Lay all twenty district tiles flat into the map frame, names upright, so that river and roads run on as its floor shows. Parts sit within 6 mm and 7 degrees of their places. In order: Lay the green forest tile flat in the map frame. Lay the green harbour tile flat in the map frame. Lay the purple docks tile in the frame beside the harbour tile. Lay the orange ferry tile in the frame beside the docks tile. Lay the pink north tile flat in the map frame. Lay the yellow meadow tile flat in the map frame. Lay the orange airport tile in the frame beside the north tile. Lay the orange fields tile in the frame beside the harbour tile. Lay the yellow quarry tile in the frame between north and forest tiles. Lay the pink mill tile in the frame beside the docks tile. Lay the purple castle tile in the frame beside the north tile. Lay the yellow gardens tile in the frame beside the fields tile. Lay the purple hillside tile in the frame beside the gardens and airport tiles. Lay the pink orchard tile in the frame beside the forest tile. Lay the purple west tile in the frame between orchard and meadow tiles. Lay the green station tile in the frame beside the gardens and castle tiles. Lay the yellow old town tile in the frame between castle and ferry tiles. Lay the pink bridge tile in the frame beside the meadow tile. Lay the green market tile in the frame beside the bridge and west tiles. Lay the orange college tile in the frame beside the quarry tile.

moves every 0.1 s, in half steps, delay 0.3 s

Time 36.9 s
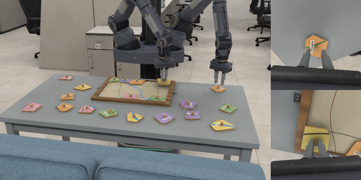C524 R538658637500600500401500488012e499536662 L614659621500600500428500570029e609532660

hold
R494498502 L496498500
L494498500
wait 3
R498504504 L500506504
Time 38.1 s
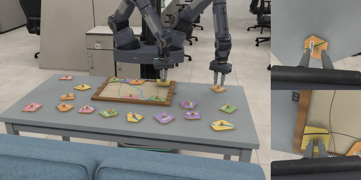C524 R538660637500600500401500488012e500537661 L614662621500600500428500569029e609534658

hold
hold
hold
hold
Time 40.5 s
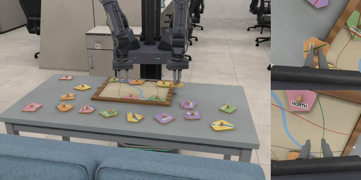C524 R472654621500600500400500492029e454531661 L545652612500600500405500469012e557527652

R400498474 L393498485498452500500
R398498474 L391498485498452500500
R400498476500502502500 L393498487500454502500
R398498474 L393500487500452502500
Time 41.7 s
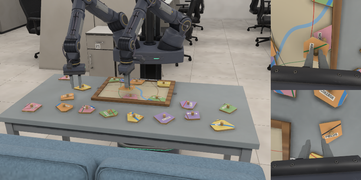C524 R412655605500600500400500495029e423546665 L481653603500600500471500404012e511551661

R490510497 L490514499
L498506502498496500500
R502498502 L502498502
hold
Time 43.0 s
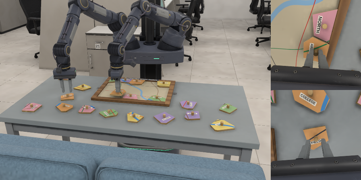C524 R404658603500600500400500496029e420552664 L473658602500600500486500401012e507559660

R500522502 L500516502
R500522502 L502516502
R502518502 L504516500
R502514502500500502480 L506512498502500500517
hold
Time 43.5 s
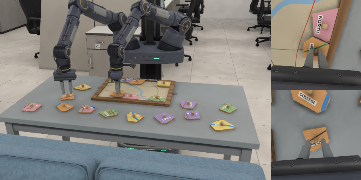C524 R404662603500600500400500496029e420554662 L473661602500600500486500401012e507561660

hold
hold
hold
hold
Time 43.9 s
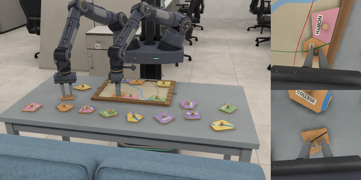C524 R404665603500600500400500496024e420556662 L473663601500600501486501401028e507562658

R504494502 L502496500498502500500
R504478504498500500497 L502484500498504500500
R506460508498502500497 L504472500500510500500
R519446523500504500497 L515464489500516500500
R537446544500504500505 L530466474500524500500
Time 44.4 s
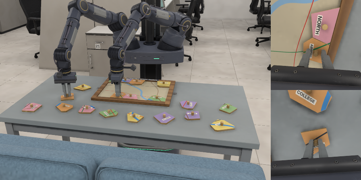C524 R404664603500600500400500496012e420554662 L473663601500600500485500401029e507562659

R554458563500506500500 L543472459500532500500
R567472578500506500500 L551480451500538500500
R571486584502506500500 L553488447500542502500
R574494587502506500500 L555494446500542500500
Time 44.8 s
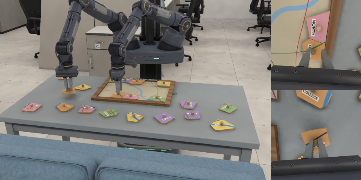C524 R409655609499600499400499499012e423542669 L477656597500600500472500404029e511558656

R574498585502508500500e520460529 L555498446500542500500
R574498587500508500500e522462529 L557498446500542500500
R574498587500508498500e530464524 L557498446500542500500
R573498584500506498500e535466516 L553498447500540500500
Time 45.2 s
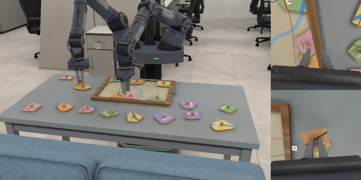C524 R423652626499600500400499503012e428531675 L487654586500600500446500416029e519559648

R567500578500506500500e535472510 L549502451500536500500
R556502569500506500500 L543502459500532502500
R543504551502504500500 L534502470498524500500
R530504534 L523500481498516500500
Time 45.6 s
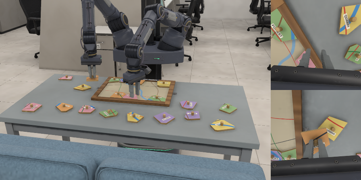C524 R438652643500600499400500509012e435523680 L498654574500600500423501436029e527565640

R515502517500502500500 L511500491500508500500
hold
R502498502500500500500
hold
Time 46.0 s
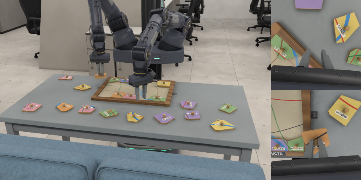C524 R446653652500600500401500511012e439521679 L504655568500600500414500448029e531568637

hold
hold
B502503497
B507511489
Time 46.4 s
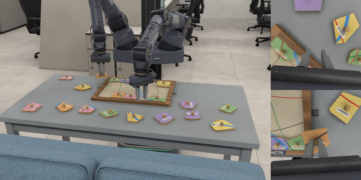C524 R446653652500600500401500511012e439521679 L504655568500600500414500449029e531568636

B514524478
B521536466
B528546457
B532551451
B534555447
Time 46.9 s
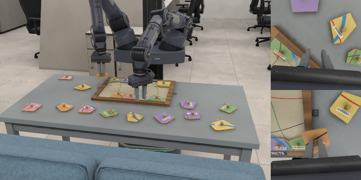C524 R448653651500600500401500515012e444521678 L503655565500600500412500452029e534568630

B533553448
B530549453
B526542460
B520533468
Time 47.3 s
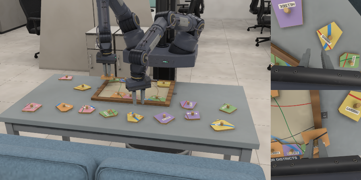C524 R457653646500600500404500529012e457521673 L499655553500600501406500465029e538568613

B514522479
hold
hold
hold
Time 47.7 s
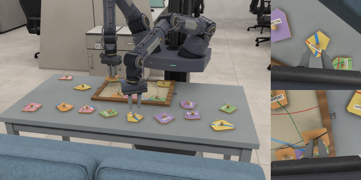C524 R463653641500600500408500539012e465521669 L495655544500600501403500475029e540568601

hold
hold
hold
hold
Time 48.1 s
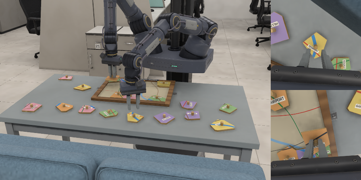C524 R463653641500600500408500540012e465521669 L494655544500600500403500476029e540568601

R502500502
R504514500
R504526500 L502500502
R504530500 L504514502
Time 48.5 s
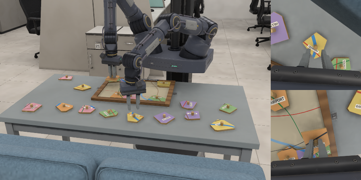C524 R463653641500600500408500540012e465521669 L494655543500600500403500476029e540568601

R502526502 L506528502
R502522502 L506536502
R502520502 L502536502
R500516504 L502530502
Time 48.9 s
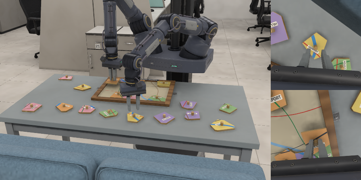C524 R464659641500600500408500540012e464525662 L495658543500600500403500476029e540569601

R501510508 L502520502
R501504508 L502510502
hold
hold
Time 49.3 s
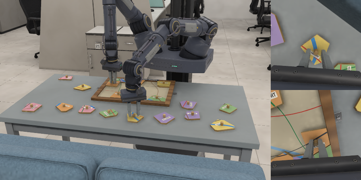C524 R463663641500600500408500540012e464528659 L495664543500600500403500476029e539574600

R502500502500500500517 L502496500498500500480
hold
L502498502
hold
hold
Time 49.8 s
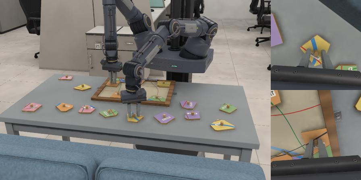C524 R463663642500600500408500540012e464528659 L495665543500600500403500476029e539574600

hold
R502496500 L502496502
R500480498 L502482502500500502496
R497462490 L502468504
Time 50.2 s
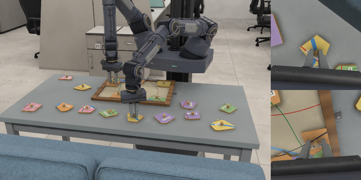C524 R463663642500600500408500540029e464528659 L495665543500600500403500476012e539574600

R490456465 L505454518500498500500
R480466435 L510450535
R468478410 L515456553
R465488398 L518468569500498500500
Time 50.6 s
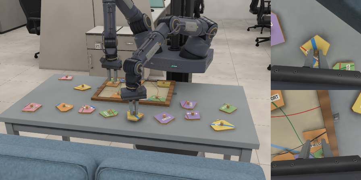C524 R462657639500600500408500540029e463524664 L495660545500600500403500476012e539568601

R463494392 L519480581
R465498392 L519488583502496500500
R465498392 L521494583
R463498390 L521496585500496500500
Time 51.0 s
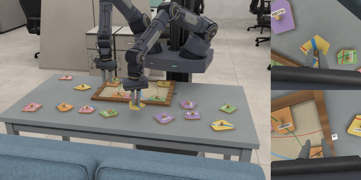C524 R455654619500600500408500540029e460529660 L498653558500600499403499474012e540551610

R463498394 L521498583
R463498394 L521500583500498500500
R463498394 L521502581502498500500
R463500392 L519506581502496500500
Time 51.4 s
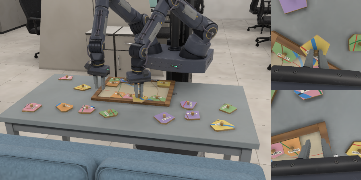C524 R446654594500600500408500540029e458540650 L502652577500600499404499472012e540541619

R466506400 L519514573
R470512412 L516520563
R480516439 L513524541
R488516465 L508522524500498500500
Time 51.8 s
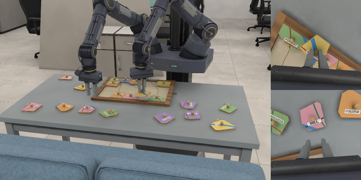C524 R439655575500600501408500540029e458555639 L506654590499600500405499470012e540535627

R495510484 L505512510
L502502504500500500500
hold
hold
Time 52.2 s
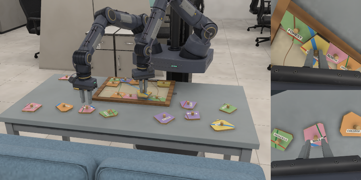C524 R436659566500600500408500540029e459566633 L507658596500600500405500469012e539535629

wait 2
R500508500 L500504500
R500518500 L498510498
R500524502 L500516500
R500522502 L502518500
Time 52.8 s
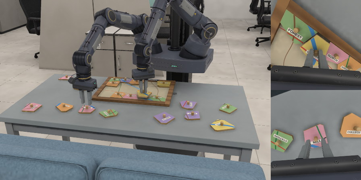C524 R436659566500600500408500540029e460566633 L507659596500600500405500469012e539536629

R502518502 L502516498
R504512502 L499512492
R502506500
R502500502
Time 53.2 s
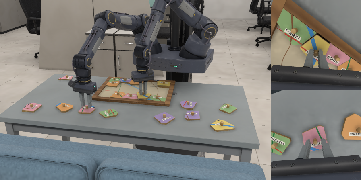C524 R435663566500600500408500540029e459570632 L507662596500600500405500469012e537538627

hold
R502496500500500500480 L502500500498500500517
hold
hold
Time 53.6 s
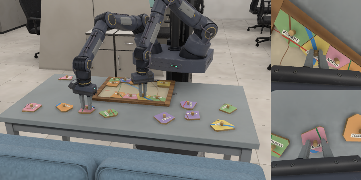C524 R436665566500600500408500540029e459570632 L506663595500600500405500469012e537539627

hold
hold
hold
R502494502 L502496502
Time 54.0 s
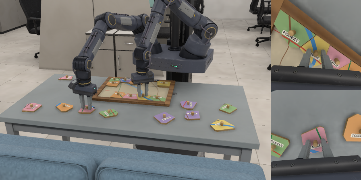C524 R436665566500600500408500540020e459571632 L506663595500600500405500469029e537539627

R504478504500500500497 L502484500500504500500
R506460508500500500497 L506472500500508500500
R518448525500500500497 L522464495500514500500
R529446546500500500497 L541466487500520500500
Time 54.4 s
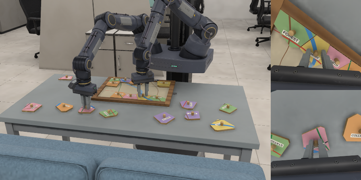C524 R436664566500600500408500540012e459570632 L506662595500600499405500470029e537539627

R542456567500500500505e493412547 L559472480500526500500
R551470583 L569480476500530500500
R558486591 L573490475502532500500
R560494594502502500500 L574496473500534500500
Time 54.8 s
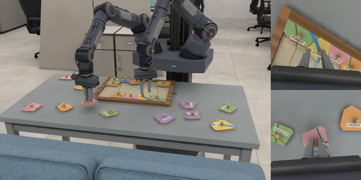C524 R441654574500600500408500540012e459554639 L513656592500600499401500483029e544532625

R560500594 L575498475500534500500
R558500596 L576498473500534500500
R558498593500500500500 L574498473500534500500
R558498594 L574500473500534500500
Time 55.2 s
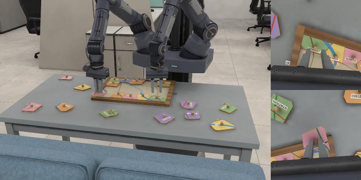C524 R452652593500600500409500541012e461539649 L528654587500600500400500507029e555528617

R558498594 L575500475500534500500
R558500594 L576500473500534500500
R558500593 L575500475500534500500
R556502593 L573502475500534500500
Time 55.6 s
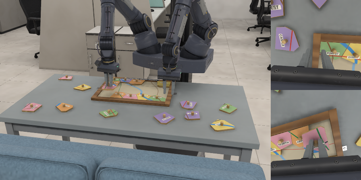C524 R464652612500600499409500541012e465529656 L543655581500600500405500531029e567527610

R551512585502502500500 L567508478500530500500
R542520569 L555514480498526500500
R529526548 L539518485498520498500
R516524527 L524516492500512498500
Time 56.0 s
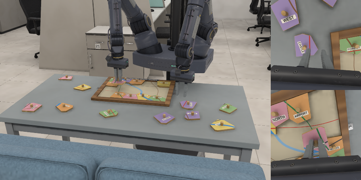C524 R477654631500600500409500541012e472522659 L559656575499600500416499554029e579527604

R507516512 L510508497500506500500
hold
hold
hold
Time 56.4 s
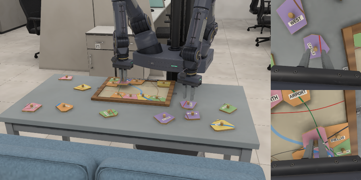C524 R479658636500600500409500542012e476524655 L563659573500600500421500561029e582529600

hold
hold
R500500502 L500500502
R498500502
L498500502
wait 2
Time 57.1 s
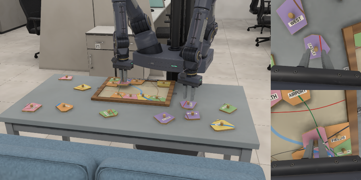C524 R479658636500600500409500542012e476524654 L563659574500600500421500561029e582529600

hold
R502506502 L502508502
R502512500498502500500 L502518502
R500516500 L502524502
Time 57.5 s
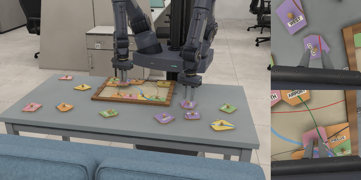C524 R479658636500600500409500542012e476524655 L563659574500600500421500561029e582529600

R500518502 L500522502
R500516506 L500518502
R501512510500500500517 L500512502500500500480
R501504508 L502506502
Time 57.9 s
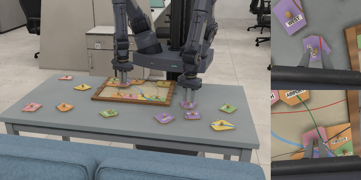C524 R479662636500600500409500542012e476526651 L563663574500600500421500561029e580532598

hold
hold
hold
hold
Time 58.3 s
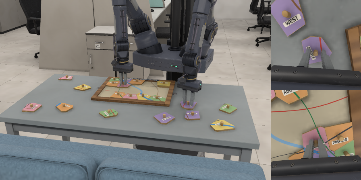C524 R479663637500600500409500542017e477527649 L563665574500600500421500561015e580533597

R500496502 L500496502
R500486502 L498480502500494500497
R498474502 L494460504500488500497
R482466501500502500500 L477448514500478500497
R462466500 L455448525500470500497
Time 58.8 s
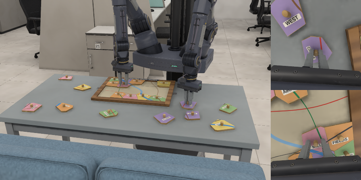C524 R479663637500600500409500542029e477526650 L563665574500600500421500561012e580532598

R440472498500504500500 L430458539500458500497
R430480498500506500500 L419474547500452498497
R424488499500506500500 L409486550500448500497
R424494499500506500500e450512537 L409494550500448500505
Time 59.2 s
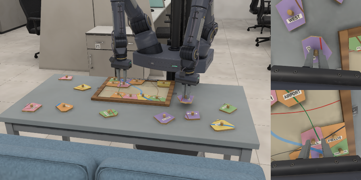C524 R474656637500600500410500543029e470523661 L557655577500600500411500546012e576525607

R424498497500506500500 L407498552500446500500
R426500499500506500500 L409500552500446500500
R426500497500506500500 L409500552500446502500
R424498497498506500500 L409498550500446502500
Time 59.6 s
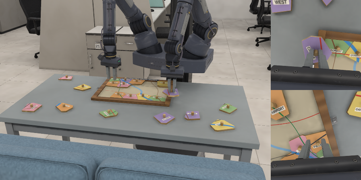C524 R458654637500600500412500547029e460524669 L538652587500600500401500511012e559525618

R426498497498506502500 L407498550500446502500e430522571
R426498499500506502500 L409500550500446500500e433526574
R426502499500506500500 L409502552500446500500e438530572
R428504499500506500500 L413504550500448500500e448534563
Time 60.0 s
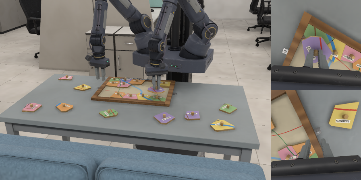C524 R442655636501600500414501551029e453528673 L519652597500600500404500473012e545528631

R432508496 L419510545500452502500
R444512498500504502500 L432520538498458502500
R462514498 L454526527500468502500
R480514499500502500500 L475524516500480500500
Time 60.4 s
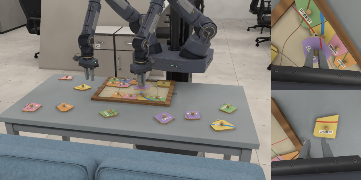C524 R427655636500600500416500554029e447533675 L500653608501600500421501439012e534535645

R492508501 L494514504500490500500
hold
hold
L502498500
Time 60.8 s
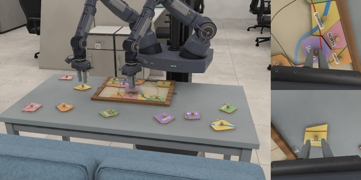C524 R419659635500600500417500556029e444537674 L492658613500600500434500425012e528541649

hold
hold
R504498500
R504496500 L504498500
hold
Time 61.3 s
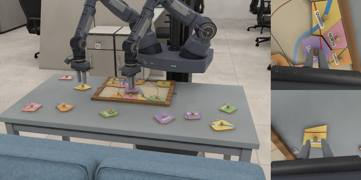C524 R419659635500600500417500556029e444537674 L492659612500600500435500424012e528541649

hold
hold
R502508502 L502504502
R502518502 L500510502
R502524502 L500516502
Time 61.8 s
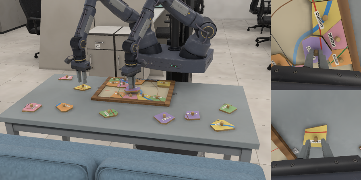C524 R419658635500600500417500556029e444536674 L492659612500600500435500424012e529541649

R502522500 L502518500
R502518500 L502516498
R502512502500500500479 L500510496500500502517
R502506502 L500504498
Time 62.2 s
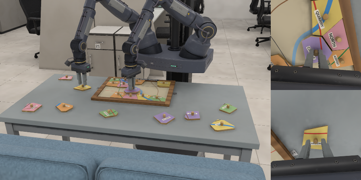C524 R419663635500600500417500556029e443539672 L492662612500600500435500424012e527543648

hold
hold
hold
hold
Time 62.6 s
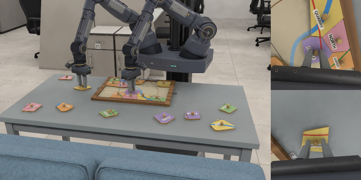C524 R419665635500600500417500556017e442541672 L491663612500600500435500424029e527544647

R502496502 L502496500500502500500
R502486502 L504480498500508500500
R504474500500496502500 L507462490500516500500
R514460497500492502500 L522456467500530500500
R524454494500490500500 L536464440500544500500
